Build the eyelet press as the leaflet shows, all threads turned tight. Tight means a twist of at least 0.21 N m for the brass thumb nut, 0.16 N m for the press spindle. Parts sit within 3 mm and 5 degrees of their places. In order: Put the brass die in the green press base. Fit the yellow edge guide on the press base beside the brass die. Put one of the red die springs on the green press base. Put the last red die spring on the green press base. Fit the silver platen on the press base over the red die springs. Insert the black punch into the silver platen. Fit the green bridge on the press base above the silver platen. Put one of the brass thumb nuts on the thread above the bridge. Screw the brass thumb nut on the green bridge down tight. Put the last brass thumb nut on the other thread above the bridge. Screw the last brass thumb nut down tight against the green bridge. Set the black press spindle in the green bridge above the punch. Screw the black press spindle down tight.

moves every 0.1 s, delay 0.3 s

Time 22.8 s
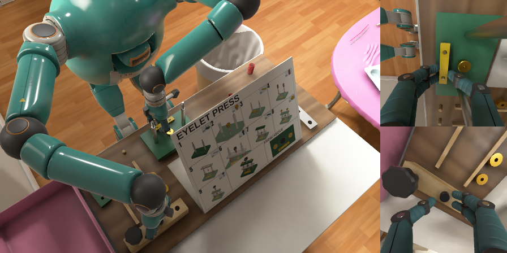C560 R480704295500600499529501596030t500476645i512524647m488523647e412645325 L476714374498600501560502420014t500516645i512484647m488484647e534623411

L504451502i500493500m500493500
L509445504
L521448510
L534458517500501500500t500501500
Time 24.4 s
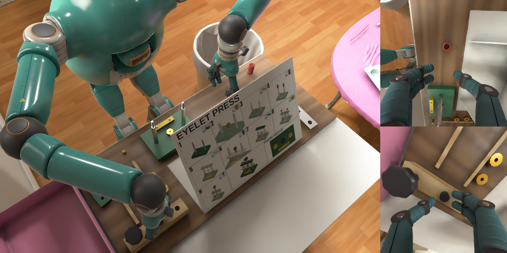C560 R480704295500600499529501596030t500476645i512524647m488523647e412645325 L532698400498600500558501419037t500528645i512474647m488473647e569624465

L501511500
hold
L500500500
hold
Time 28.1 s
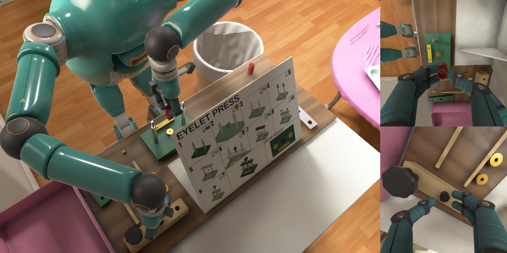C560 R480704295500600499529501596030t500476645i512524647m488523647e412645325 L484671362500600501554500416013t500515645i512485646m488485647e535610420

L497510499499500501500
hold
hold
L500500500
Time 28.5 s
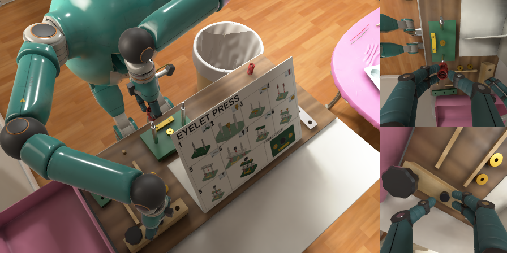C560 R480704295500600499529501596030t500476645i512524647m488523647e412645325 L475671360500600501553501415013t500515645i512485646m488485647e526610414

hold
L501501499502500501500
L501503498504500502500
L500507498
L500511499e500502498
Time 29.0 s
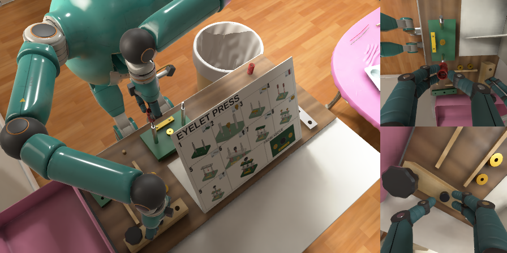C560 R480704295500600499529501596030t500476645i512524647m488523647e412645325 L475672360500600500553500415013t500515645i512485646m488485647e526610414

L500514500e501502499
L500516500
L500518500
L500517500
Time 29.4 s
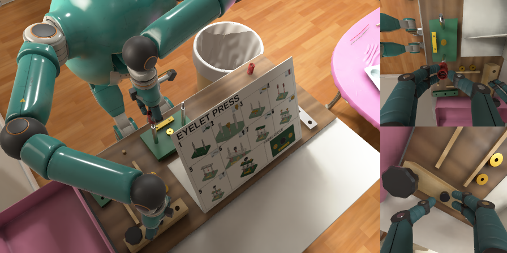C560 R480704295500600499529501596030t500476645i512524647m488523647e412645325 L475674359498600504553504415013t500515645i512485646m488485647e526612413

L500517500
L500518500
L500522500
L500526500
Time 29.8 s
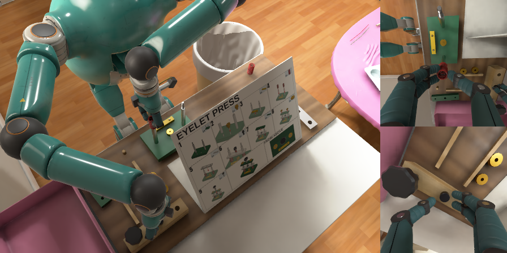C560 R480704295500600499529501596030t500476645i512524647m488523647e412645325 L475683359498600504553504415013t500515645i512485646m488485647e527615411

L500529500
L500530500
L500527500
L500522500
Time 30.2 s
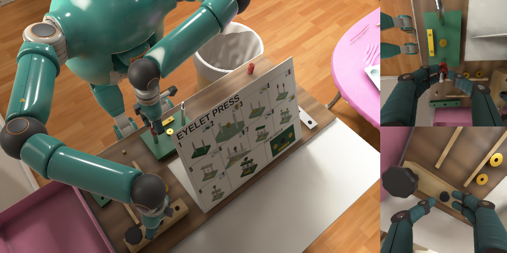C560 R480704295500600499529501596030t500476645i512524647m488523647e412645325 L475693360498600504553504415013t500515645i512485646m488485647e528620409

L500517500
L500511500
L500505500
hold
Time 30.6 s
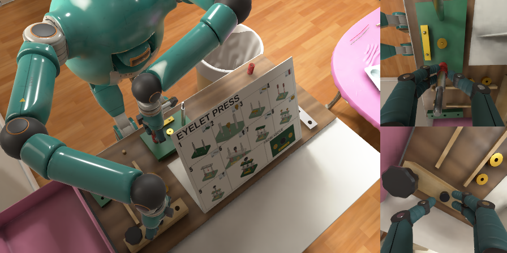C560 R480704295500600499529501596030t500476645i512524647m488523647e412645325 L475704360498600504553504415013t500515645i512485646m488485647e528625407

hold
Lt500493497i500506498m500507497
L500499500t500498499i500502499m500502499
Lt500501500i500499500m500499500
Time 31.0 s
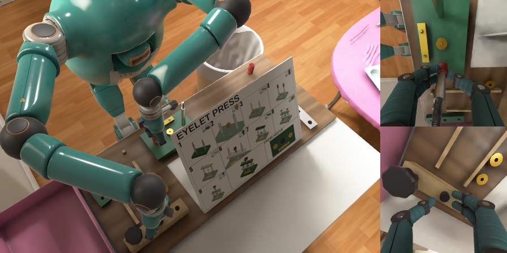C560 R480704295500600499529501596030t500476645i512524647m488523647e412645325 L475707360498600504553504415013t500515645i512485646m488485647e528626406

L501497500t500502500i500498500m500498500
L501491500t500503500i500497500m500497500
L500484500t500504500i500496500m500496500
L501473501t500510500i500490500m500490500
L505464505e502479511
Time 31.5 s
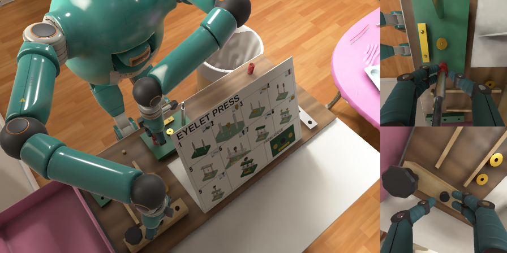C560 R480704295500600499529501596030t500476645i512524647m488523647e412645325 L475706360498600504553504415017t500517645i512483646m488483647e529625407

L513457512
L521454520
L530461529500501500500
L537471536500502500500
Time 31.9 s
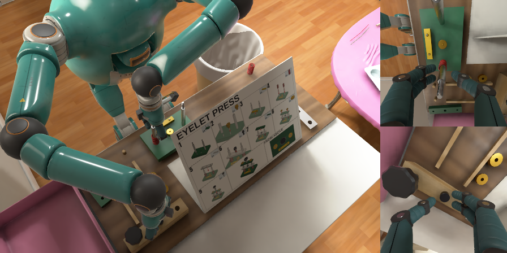C560 R480704295500600499529501596030t500476645i512524647m488523647e412645325 L476695360498600504553504415032t500525645i512476646m488476647e529620410

L542479540
L543483541500501499500e533492549
L543486542500501499500e531496552
L543489542e529502553
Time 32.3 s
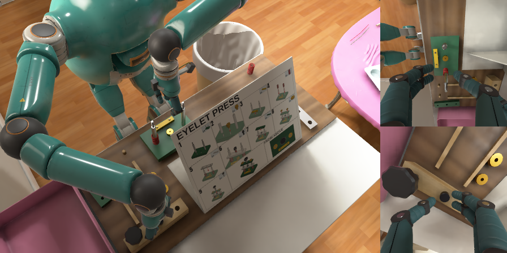C560 R480704295500600499529501596030t500476645i512524647m488523647e412645325 L489678372498600503552504414037t500528645i512473646m488473647e542611425

L544496542500501500500e527508554
L545504542500502499500e524513555
L543512541e520517554
L542519540e517522554
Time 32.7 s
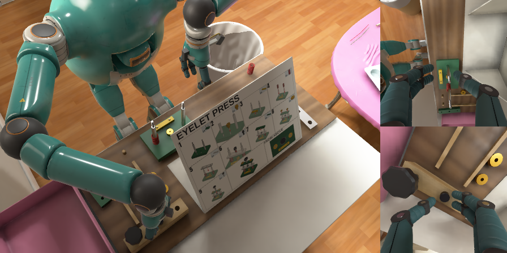C560 R480704295500600499529501596030t500476645i512524647m488523647e412645325 L508671390498600502551503414038t500528645i512473646m488473647e556610447

L541526538500501500500e512524553
L539530537
L538532536500501499500
L538532536
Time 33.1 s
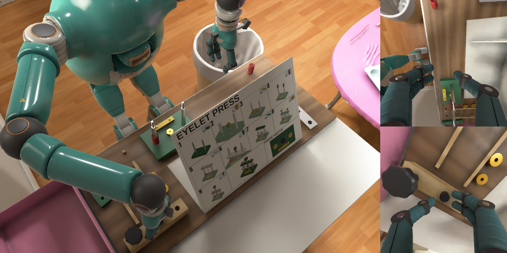C560 R480704295500600499529501596030t500476645i512524647m488523647e412645325 L528676408499600501549502413038t500528645i512473646m488473647e566617472

L538532536500501499500
L536531535
L530530530500501500500
L523529522
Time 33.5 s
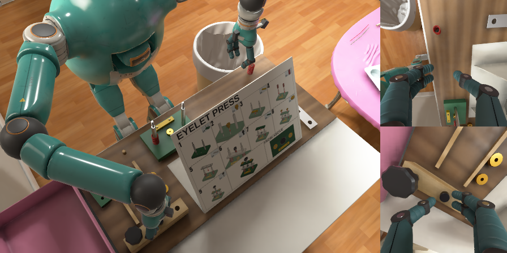C560 R480704295500600499529501596030t500476645i512524647m488523647e412645325 L545690424499600501548501412038t500528645i512473646m488473647e568629495

L514525512
L505520504
L501511501
hold
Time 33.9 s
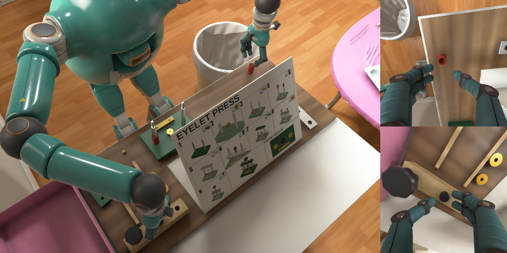C560 R480704295500600499529501596030t500476645i512524647m488523647e412645325 L559705438498600500546501411038t500528645i512473646m488473647e563635512

hold
hold
hold
L500504499t500496500i500504500m500505500
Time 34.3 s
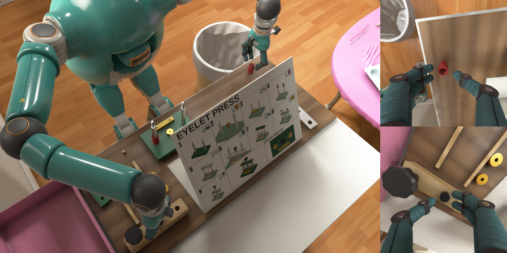C560 R480704295500600499529501596030t500476645i512524647m488523647e412645325 L560709438499600500546501411038t500528645i512473646m488473647e564635512

L500509499500500499500i500505500
L500509499t500496500m500505500
L500506499t500496500i500505500m500505500
Lt500496500i500505500m500505500
Lt500496500m500505500
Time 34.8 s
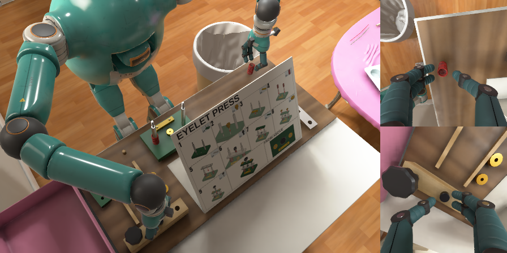C560 R480704295500600499529501596030t500476645i512524647m488523647e412645325 L560711438499600500546501411032t500525645i512476646m488476647e564635511

Lt500496500i500505500m500506500
Lt500496500i500505500m500505500
Lt500496500i500505500m500506500
Lt500496500i500505500m500506500
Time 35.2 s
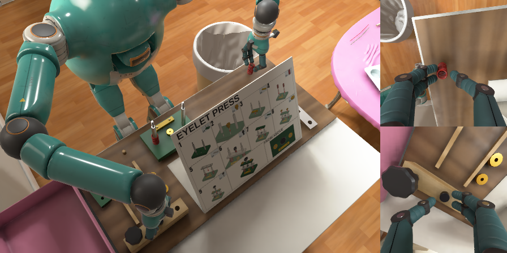C560 R480704295500600499529501596030t500476645i512524647m488523647e412645325 L560712438500600500546501411022t500520645i512481646m488481647e564635510

Lt500499499i500501499m500502499
Lt500494498i500504499m500504498
Lt500490496i500506497m500507496
L500499500t500489496i500507497m500508497
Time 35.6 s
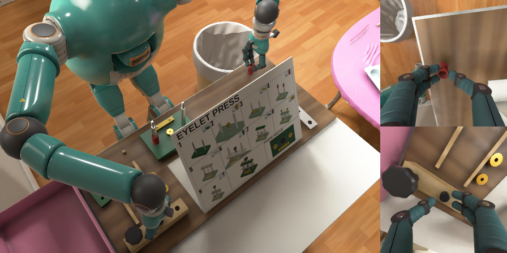C560 R480704295500600499529501596030t500476645i512524647m488523647e412645325 L560712438500600500546500411015t500518646i512485647m488486647e564635510

L500494500t500489496i500508497m500509497
L499488499
L492481493
L484477485
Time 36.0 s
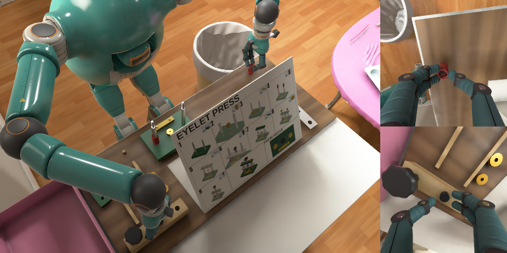C560 R480704295500600499529501596030t500476645i512524647m488523647e412645325 L560712438500600500546501411013t500516645i512486646m488487646e564635510

L475475473
L467476465e513486459
L462476462e511481451
L461475461500501500500e507480447
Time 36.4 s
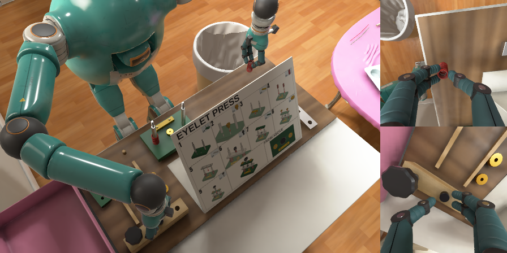C560 R480704295500600499529501596030t500476645i512524647m488523647e412645325 L555703433500600500546500411013t500516645i512486646m488487647e566633504

L461475460e502479444
L460474460e496477444
L460474460e491478445
L461475460e486479446
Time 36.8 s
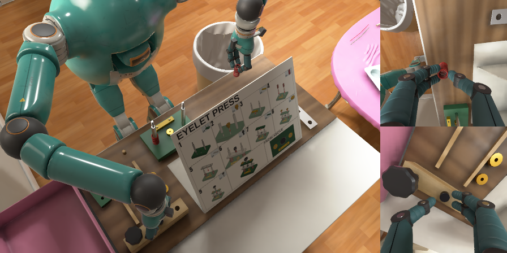C560 R480704295500600499529501596030t500476645i512524647m488523647e412645325 L540693419500600501546501411013t500516645i512486646m488487647e569627487

L461475460e481480448
L461475460e477482451
L461475460e474484453
L462476462499501501500e471485457
